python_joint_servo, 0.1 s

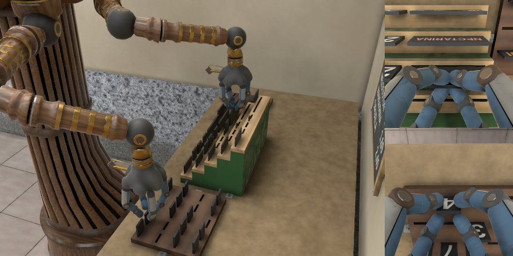R joints 80 89 -110 103 84 -70 -15, 573 -552 58, 0 0 -100, 77 64 0, 27, tips 0 -24 179, 24 0 179, 0 23 179, -24 0 179. L joints -61 91 99 87 -90 -79 -76, 734 7 165, 4 0 -100, -64 76 -3, 6, tips 0 13 177, 12 1 176, -1 -13 176, -13 -1 177. Torso joints 339. Base. Camera 972 -1360 880, -25 82 -51, 96 29 -1
right.servo_j([1.389, 1.552, -1.928, 1.804, 1.459, -1.223, -0.260])
right.gripper.move(0.027)
right.move_thumb(0.000, -0.024, 0.179)
right.move_index(0.024, 0.000, 0.179)
right.move_middle(0.000, 0.023, 0.179)
right.move_ring(-0.024, 0.000, 0.179)
left.servo_j([-1.062, 1.595, 1.732, 1.523, -1.576, -1.376, -1.331])
left.gripper.move(0.006)
left.move_thumb(0.000, 0.013, 0.177)
left.move_index(0.012, 0.001, 0.176)
left.move_middle(-0.001, -0.013, 0.176)
left.move_ring(-0.013, -0.001, 0.177)
torso.move(0.339)
base.move(0.000, 0.000, 0.000)

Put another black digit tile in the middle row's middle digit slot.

right.move_middle(0.000, 0.024, 0.178)
left.servo_j([-1.060, 1.590, 1.737, 1.525, -1.566, -1.372, -1.336])
left.gripper.move(0.000)
left.move_thumb(-0.002, -0.005, 0.165)
left.move_index(-0.006, -0.011, 0.164)
left.move_middle(0.006, 0.009, 0.161)
left.move_ring(0.012, 0.014, 0.158)
